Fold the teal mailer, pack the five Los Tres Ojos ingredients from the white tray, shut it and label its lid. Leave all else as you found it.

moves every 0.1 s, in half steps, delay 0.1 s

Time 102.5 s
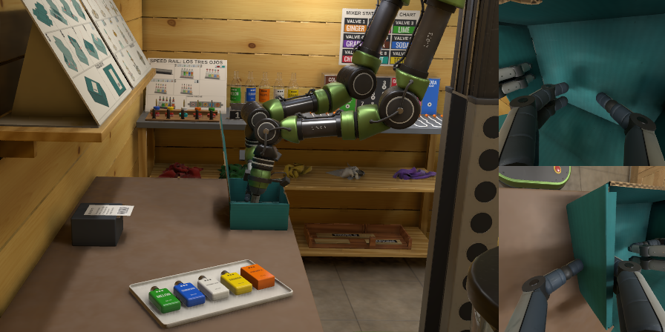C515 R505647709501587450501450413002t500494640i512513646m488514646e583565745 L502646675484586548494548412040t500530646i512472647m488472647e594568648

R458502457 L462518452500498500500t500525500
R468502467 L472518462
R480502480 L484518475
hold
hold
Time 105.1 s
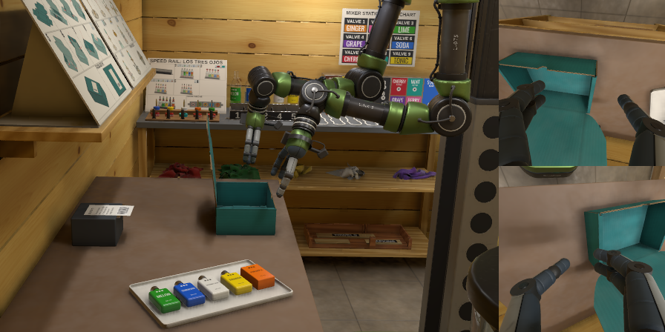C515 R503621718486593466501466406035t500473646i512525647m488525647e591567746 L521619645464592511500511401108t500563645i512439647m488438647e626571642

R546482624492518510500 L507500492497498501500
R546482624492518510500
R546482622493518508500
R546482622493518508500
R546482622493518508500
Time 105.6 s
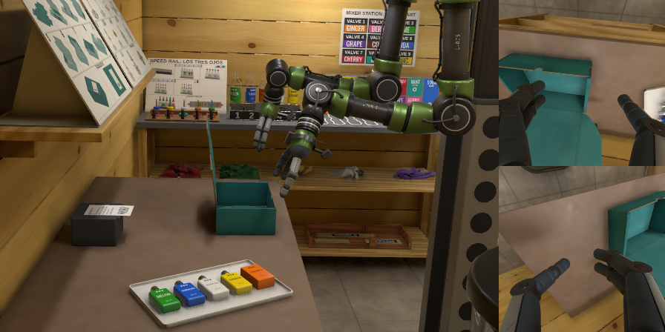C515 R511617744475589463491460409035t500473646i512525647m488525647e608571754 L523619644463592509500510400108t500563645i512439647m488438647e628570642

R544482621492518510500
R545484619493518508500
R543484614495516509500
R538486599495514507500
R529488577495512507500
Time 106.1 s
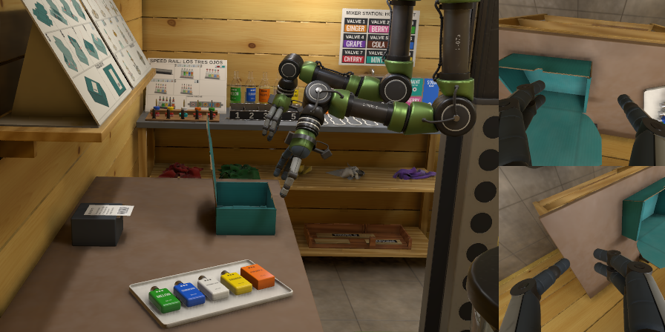C515 R520614769465585461483453413035t500473646i512525647m488525647e618571753 L523619644463592509500510400108t500563645i512439647m488438647e628570642

R520492550
R512496526
hold
hold
hold
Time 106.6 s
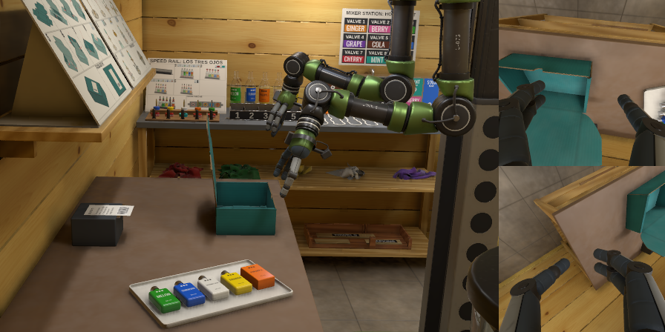C515 R523612778462584461480451415035t500473646i512525647m488525647e620571752 L523619644463592509500510400108t500563645i512439647m488438647e628570642

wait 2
R504498500
R506496500 L504498500
R508496501
hold
R504498500
hold
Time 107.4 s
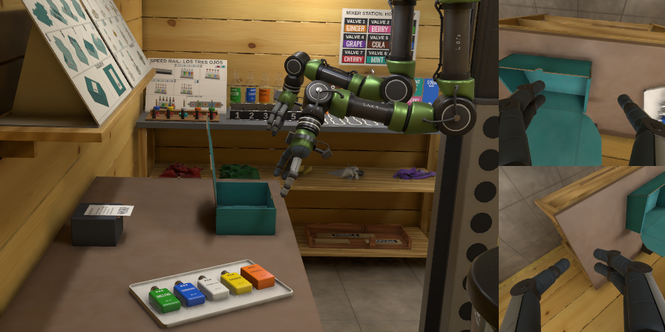C515 R523612778462584461480452415035t500473646i512525647m488525647e620571752 L523618644463592509500510400108t500563645i512439647m488438647e629570642

hold
B501502500
B504510500
B508522501
B513534501
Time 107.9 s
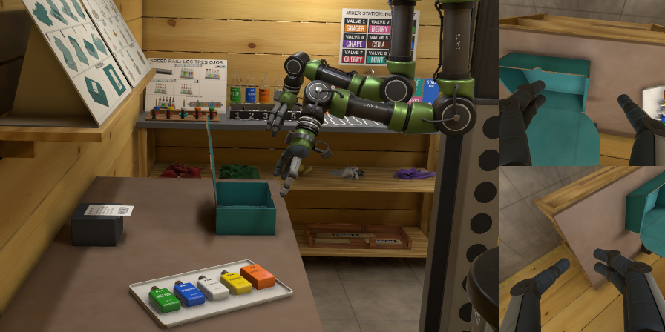C515 R523612776461584461480451415035t500473646i512525647m488525647e620571750 L522618642463592508501509400108t500563645i512439647m488438647e628570640

B518544501
B521552502
B522557502
B522557502
B521554501
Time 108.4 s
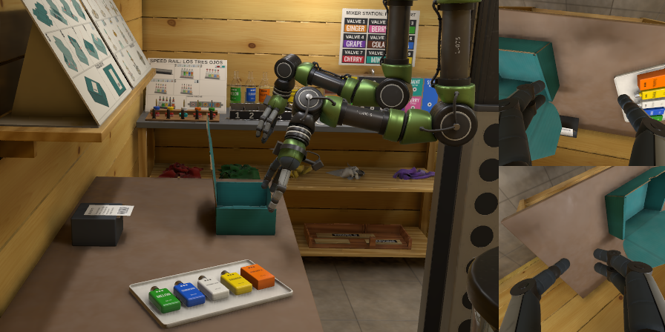C515 R512612747462584461481452415035t500473646i512525647m488525647e611571725 L512619613463592509501510400108t500563645i512439647m488438647e620570616

B518548501
B515539501
B511528502
B506516501
hold
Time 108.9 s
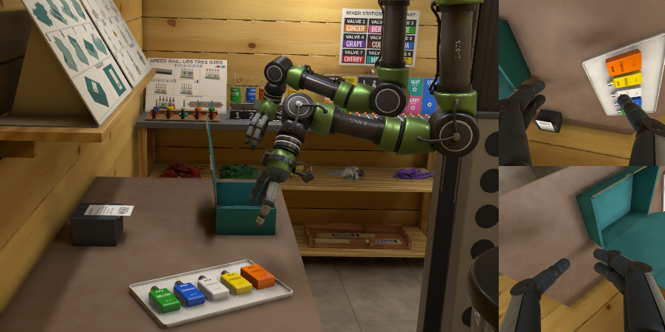C515 R504612724462584461481452414035t500473646i512525647m488525647e602571701 L505619590463592509502510401108t500563645i512439647m488438647e612570591

hold
hold
hold
hold
hold
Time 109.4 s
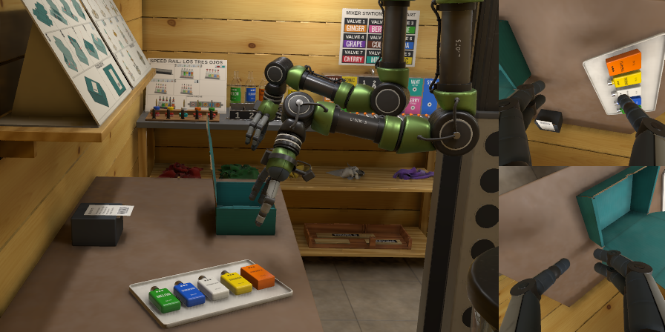C515 R505612725462584461481451415035t500473646i512525647m488525647e602571700 L506618591463592508502509400108t500563645i512439647m488438647e611570590

hold
hold
hold
hold
R502508501e500510500 L502508501e498510499
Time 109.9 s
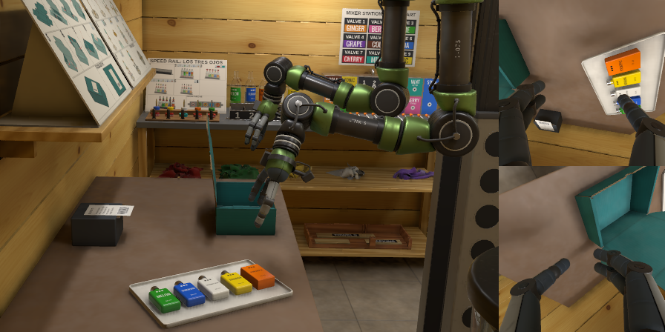C515 R504612724462584461481452415035t500473646i512525647m488525647e602571700 L505618591463592508502510400108t500563645i512439647m488438647e611570590

R501522498e498524499 L501522498e498524499
R501534498e500536500 L501536498e498536499
R501534498e500536500 L501534498e500536500
R502522501e500526500 L502522501e500526500
hold
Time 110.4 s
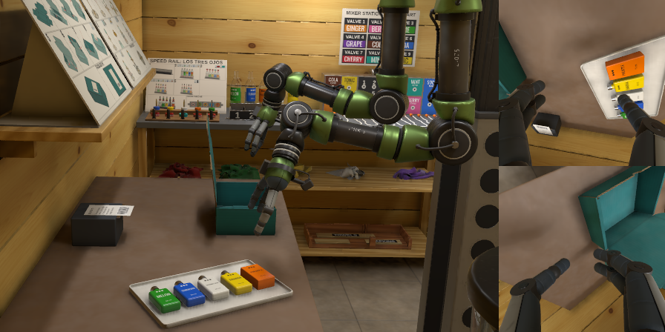C515 R504618724462584461481452415035t500473646i512525647m488525647e602575700 L505624590463592508502510400108t500563645i512439647m488438647e611575590

hold
hold
hold
L497504490501496498500
L492506480499490497500
L486512463498480493500
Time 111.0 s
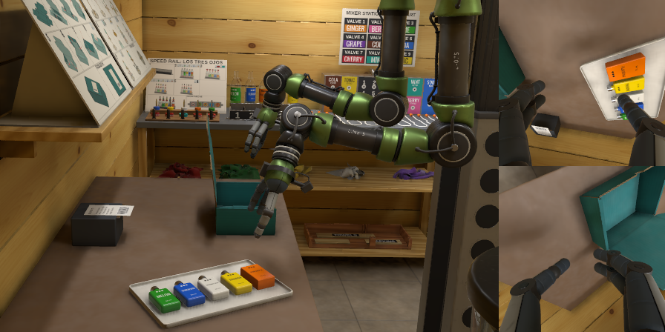C515 R504618725462584461481452415035t500473646i512525647m488525647e601577700 L505625590463593508503510401108t500563645i512439647m488438647e611577590

L480518450497472490500
L474522437496466488500
L470524431496462488500
L472524427494460487500
L472524427496460488500
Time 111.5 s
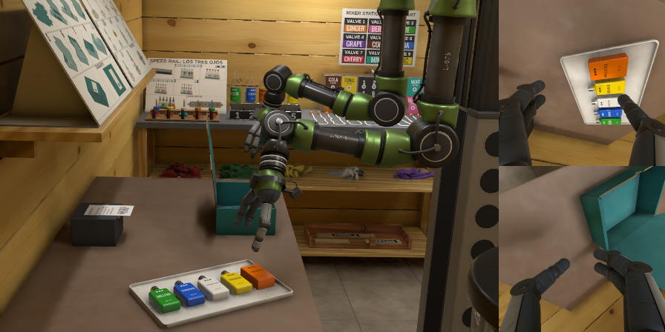C515 R504618725462584461481452415035t500473646i512525647m488525647e601577700 L500629578469595499525507403108t500563645i512439647m488438647e601577592

L471524429496462488500
L473522435496464488500
L479516447495470490500
L484510462496478492500
L491506478
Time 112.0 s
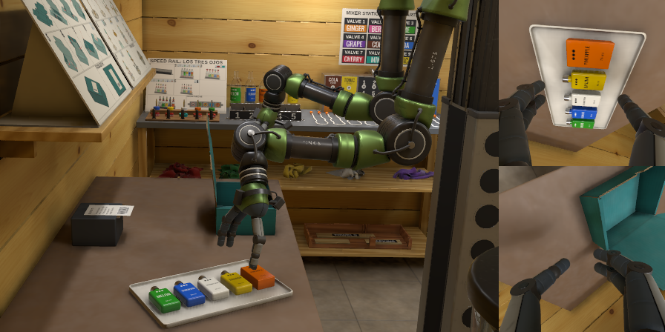C515 R504618724462584461481452415035t500473646i512525647m488525647e602577700 L494634564479597490549501413108t500563645i512439647m488438647e585576591

hold
hold
hold
L502498501
hold
L500510500
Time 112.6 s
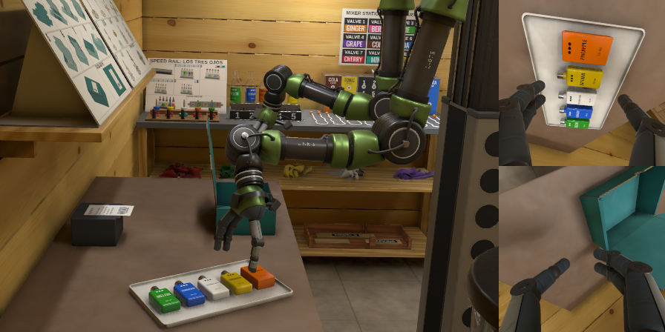C515 R504618725462584461481452415035t500473646i512525647m488525647e602577700 L494635562481597488552500415108t500563645i512439647m488438647e581575590

L497528501500502500500
L497550501
L497566503500504500500
L497568501
L500556500
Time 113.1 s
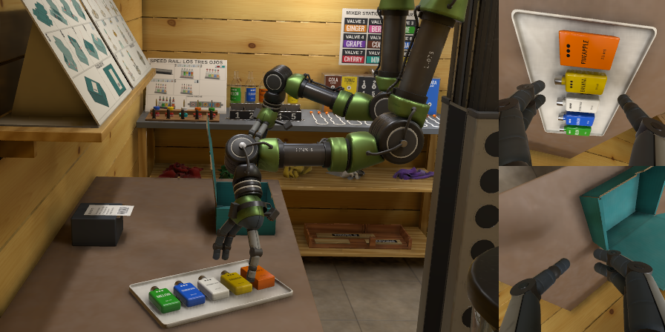C515 R504618725462584461481452415035t500473646i512525647m488525647e602577700 L493642563481597488551500414108t500563645i512439647m488438647e580575590

L502536501
hold
L502506501
hold
hold
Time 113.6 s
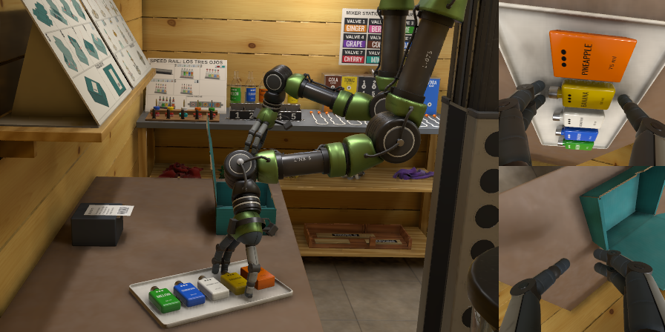C515 R504618725462584461481452415035t500473646i512525647m488525647e602577700 L493649563481597489551500414108t500563645i512439646m488438647e578575590

Li500499500
Lt500496500i500505500m500504500
Lt500495500i500506500m500505500
Lt500495500m500505500
Lt500495500i500507501m500505500
Lt500495500i500508501m500505500
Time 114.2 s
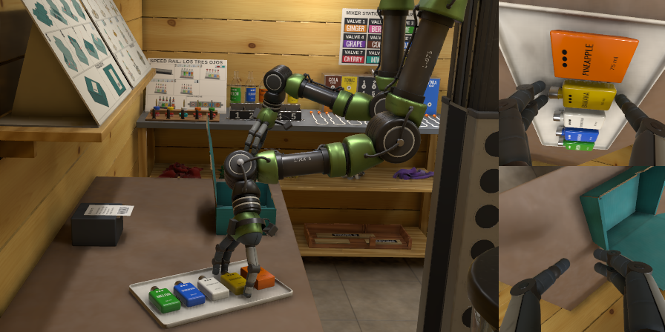C515 R504618725462584461481452415035t500473646i512525647m488525647e602577700 L492649563480597489551501414100t500559645i512440646m488442647e578575590

Lt500495500m500505500
Lt500495500m500505500
Lt500495500i500507501m500505500
Lt500495500i500507501m500505500
Lt500500501m500505500
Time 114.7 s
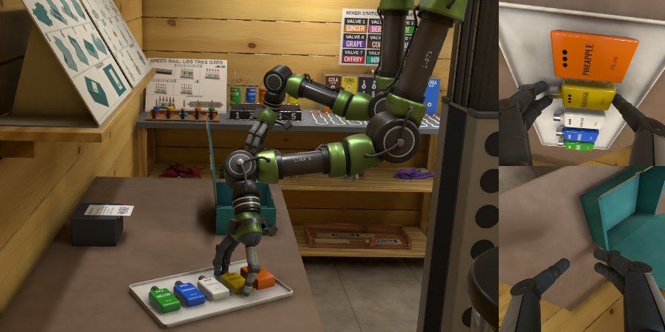C515 R504618725462584461481452415035t500473646i512525647m488525647e602577700 L492649563480597489551501414088t500552645i512443646m488449647e578575590

Lt500501500i500507501m500505500
Lt500502500m500505500
Li500507501m500505500
Li500502501m500505500
Lm500505500
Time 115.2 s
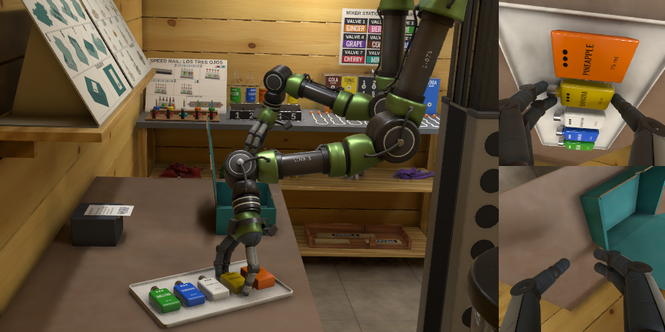C515 R504618725462584461481452415035t500473646i512525647m488525647e602577700 L492649563480597489551501414084t500551646i512444646m488456646e578575590

Lm500505500
Lm500505500
Li500502500m500505500
Lm500505500
Lm500505500
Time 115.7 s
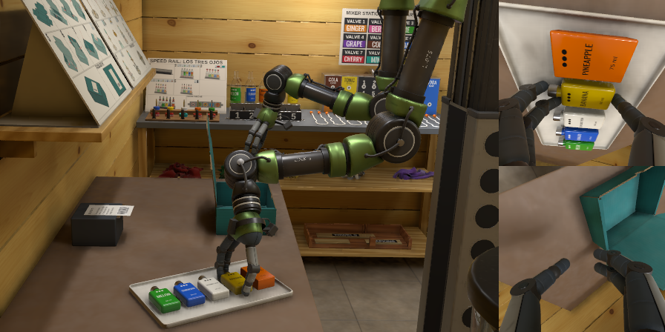C515 R504618725462584461481452415035t500473646i512525647m488525647e602577700 L492649563480597489551501414081t500552646i512443646m488463647e578575590

Lt500497500i500504501m500502500
Lt500491500i500508501m500504499
Lt500485500i500513502m500508499
Li500514501m500510498
L505500498t500487499i500514501m500515498
L505492498i500514501
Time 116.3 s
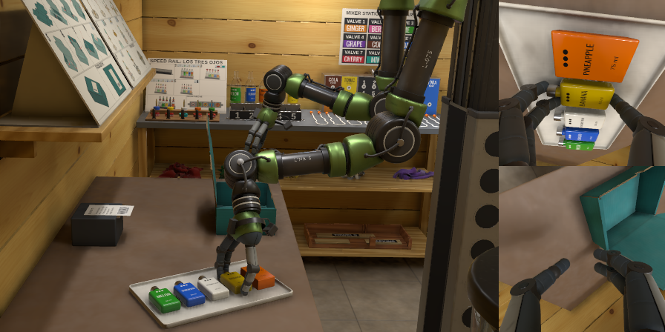C515 R504618725462584461481452415035t500473646i512525647m488525647e602577700 L492649563480597490551501414076t500548646i512445646m488463647e578575590

L504478500
L502458511i500512501
L501442530
L504438559499504502500
L506440586501508503500
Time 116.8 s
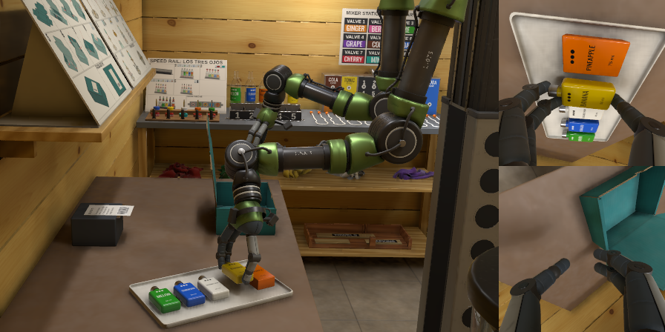C515 R504618724462584461481452414035t500473646i512525647m488525647e602577700 L493643566481597489550500414076t500549645i512447647m488465647e580575591

L507450607502518505500
L509458619504526508500
L509466625504534512500
L510468628506536513500
L510470628505540515500
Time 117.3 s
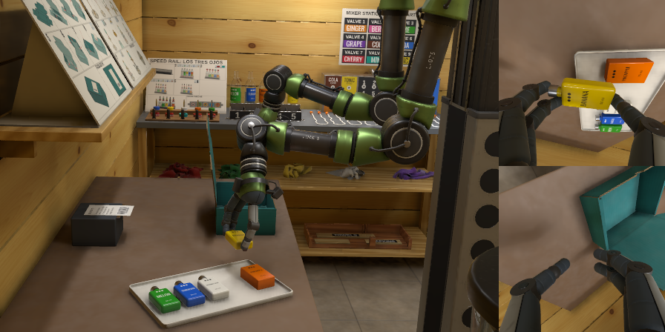C515 R504618725462584461481452415035t500473646i512525647m488525647e602577700 L494633589474596493536503407076t500549645i512447647m488465647e586576594

L510472628505540515500
L507474629505540515500
L506474628506536513500
L503480629504528512500
L500486630505518510500
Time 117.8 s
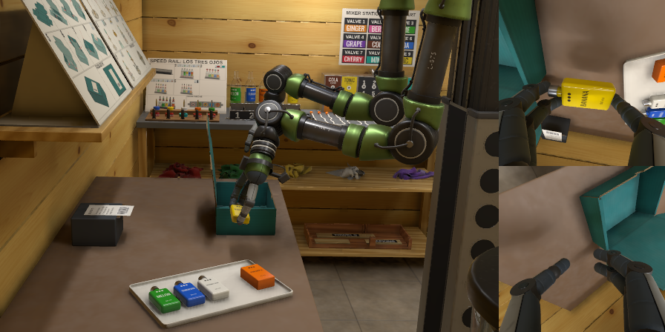C515 R504618725462584461481452415035t500473646i512525647m488525647e602577700 L495627617464593505508508401076t500549645i512448647m488465647e592577595

L496494631505510510500
L493496632504502508500
L492500631504498508500
L491500633
L490502631504498506500
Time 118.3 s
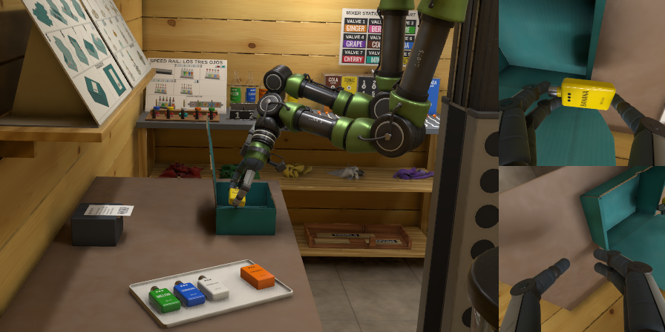C515 R504618725462584461481452415035t500473646i512525647m488525647e602577700 L493627645458590508503510401076t500549645i512448647m488465647e585575603

L490504624503498503500
L485512603499498497500
L481520578496498492500t500485500i500510500m500512498
L480526548494500487500
L483524523495502485500
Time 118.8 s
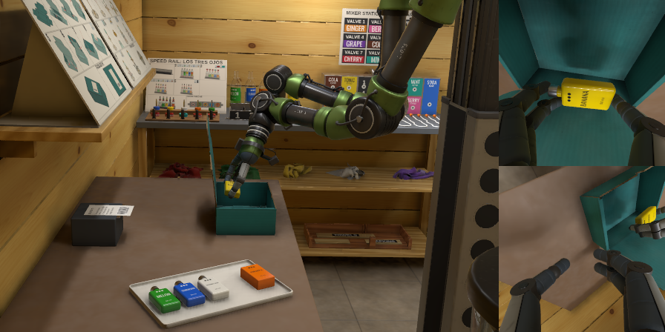C515 R504618725462584461481452415035t500473646i512525647m488525647e602577700 L489629667459591506505509401076t500549645i512447647m488465647e573569619

L489516507
hold
hold
hold
hold
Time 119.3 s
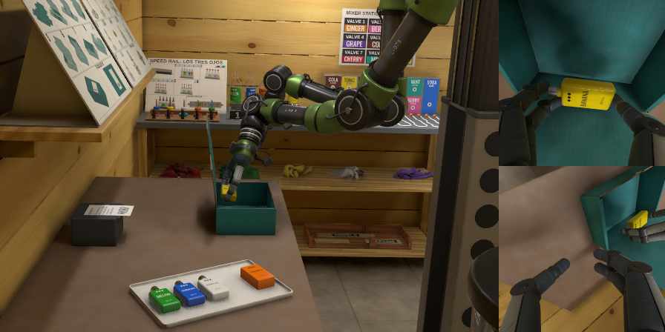C515 R504618725462584461481452415035t500473646i512525647m488525647e602577700 L487632669464593505505507400076t500549645i512447647m488465647e567565624

hold
hold
hold
L501498496
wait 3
L499520497498498493500
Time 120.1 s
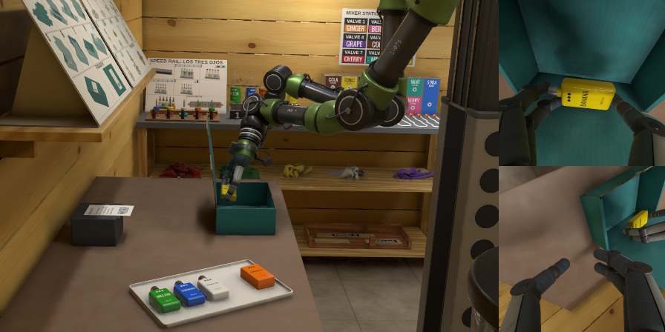C515 R504618725462584461481452415035t500473646i512525647m488525647e602577700 L487632669464593505505507400076t500549645i512447647m488465647e567565624

L499542497494498487500
L497564497492498482500
L496574499492498480500
L499570497494498483500
L501554496496498488500
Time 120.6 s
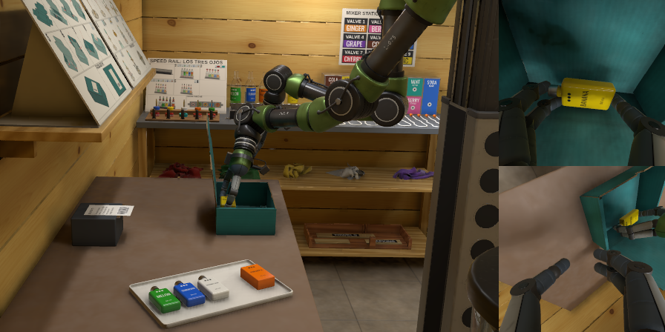C515 R504618725462584461481452415035t500473646i512525647m488525647e602577700 L486642669472596501506503400076t500549645i512447647m488465647e560559630

L504532495
L504514495
L503504497
hold
hold
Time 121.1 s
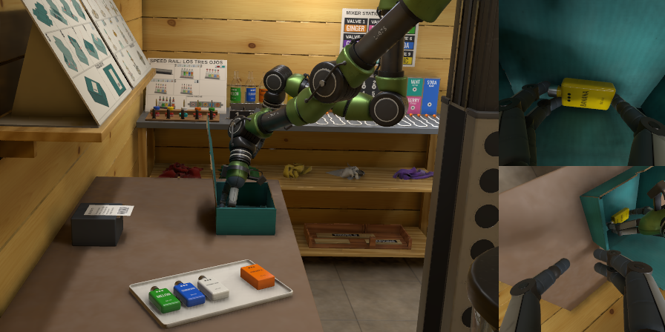C515 R504618725462584461481452415035t500473646i512525647m488525647e602577700 L486649669477597499507501400076t500549645i512447646m488465647e552551636

hold
Lt500489500i500507500m500509498
Lt500496500i500502500m500503499
Lt500501500i500499500m500499500
Lt500502500i500498500m500498500
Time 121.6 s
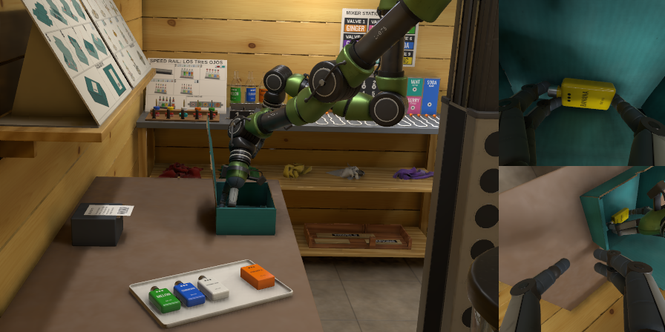C515 R504618725462584461481452415035t500473646i512525647m488525647e602577700 L486650669478597499507501400077t500550645i512447646m488464647e552551636

Lt500503500i500496500m500497500
Lt500504500i500495500m500496500
Lt500512500i500486500m500480500
Li500483500m500476500
Lt500507500i500482499
hold
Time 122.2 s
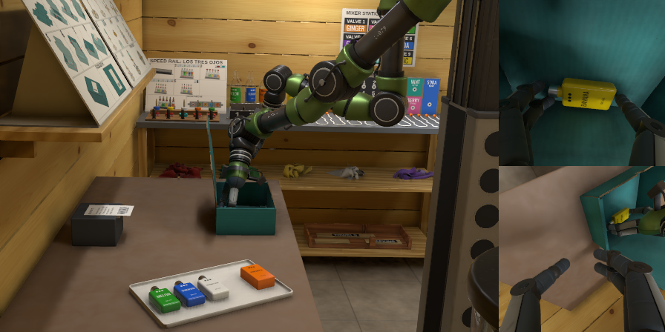C515 R504618725462584461481452415035t500473646i512525647m488525647e602577700 L486650669478597499507501400103t500561646i512435646m488447647e552550636

L503494499i500502501
L503484499i500510501
L505468498501500503500i500512501
L508448496504500508500
L512430496507500515500
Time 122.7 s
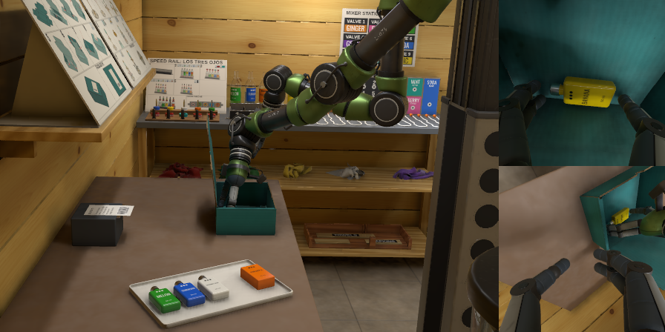C515 R504618725462584461481452415035t500473646i512525647m488525647e602577700 L486648669477597499507501400110t500564645i512435647m488438647e554553635

L518420496510498525500
L522418491514498531500
L524428475514498531500
L523442451510500525500
L519462422506502513500
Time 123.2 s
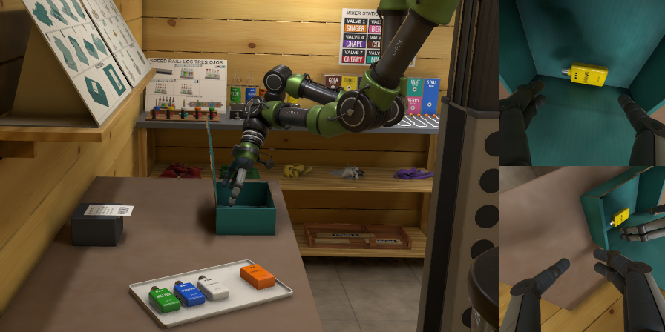C515 R504618725462584461481451415035t500473646i512525647m488525647e602577700 L489633668462592506507509401108t500564645i512438647m488438647e570567622

L514476399502504505500
L514486382501504498500
L513490375498504495500
L513492373498504495500
L513494373496504494500
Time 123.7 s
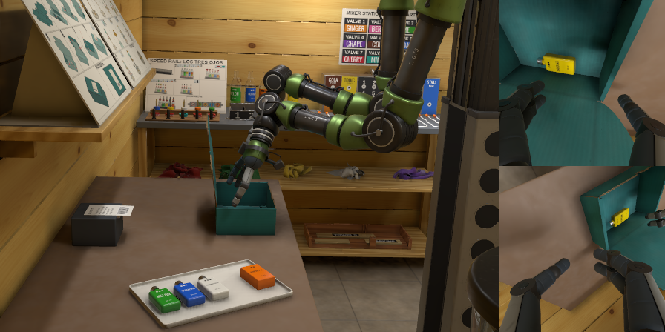C515 R504618725462584461481451415035t500473646i512525647m488525647e602577700 L492627648458590509504512401108t500564645i512438647m488438647e582574606

L511496374496502494500
L506498374496498494500
L498502373496492494500
L491506375496484492500
L482510376496478492500
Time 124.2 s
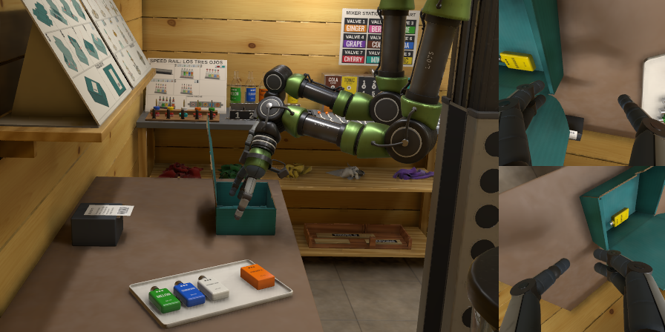C515 R504618725462584461481452415035t500473646i512525647m488525647e602577700 L494627621463593508504510401108t500564645i512438647m488438647e591577596

L480514377497474490500
L477516378497472490500
L475514378497470490500
L475514378495470492500
L475514378495470492500
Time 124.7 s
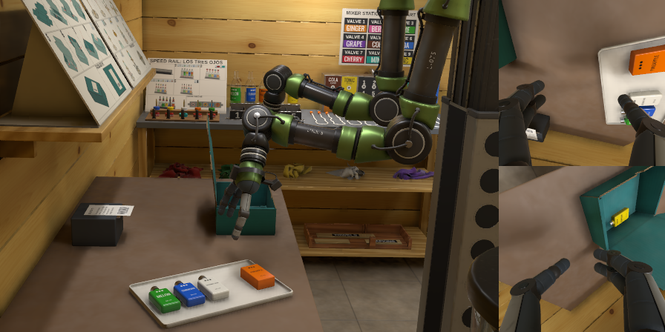C515 R504618725462584461481452415035t500473646i512525647m488525647e602577700 L489630595469595500522508403108t500564645i512438647m488438647e588576594

L475514378495472492500
L475514378495472490500
L476514382497472490500
L478512387496474492500
L483510408496478494500
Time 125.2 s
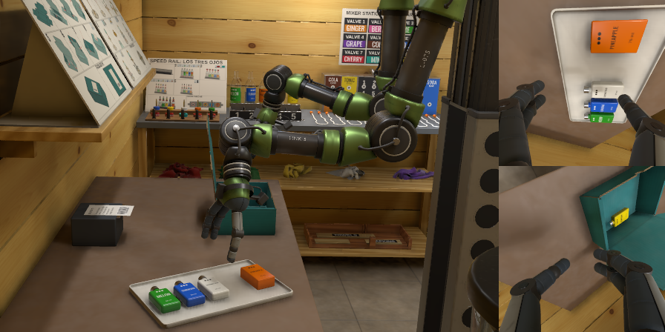C515 R504618725462584461481452415035t500473646i512525647m488525647e602577700 L484633569476597492543503410108t500564645i512438647m488438647e576574591

L489506432498484495500
L495502462
L498500482
L500500494498498499500
hold
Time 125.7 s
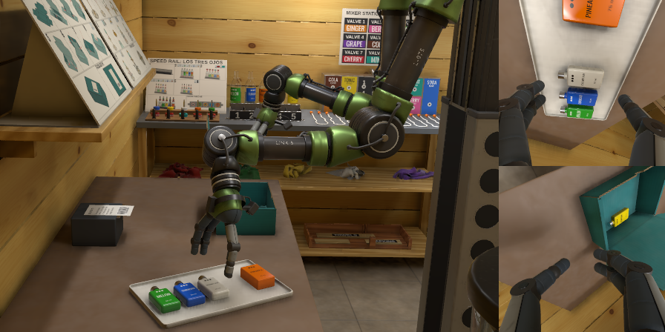C515 R504618724462584461481452415035t500473646i512525647m488525647e602577700 L481635555481598489552501415108t500564645i512438647m488438647e568572588

hold
L502498501
hold
hold
L503498503
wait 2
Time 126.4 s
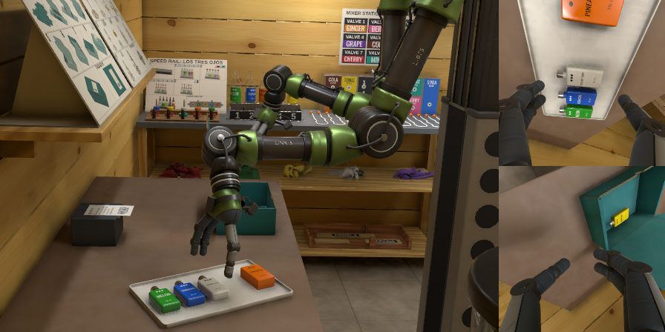C515 R504618724462584461481452415035t500473646i512525647m488525647e602577700 L481635555481598488553500415108t500564645i512438647m488438647e568571588

hold
L499518502500502500500
L497538501
L497560503500504500500
L497570501
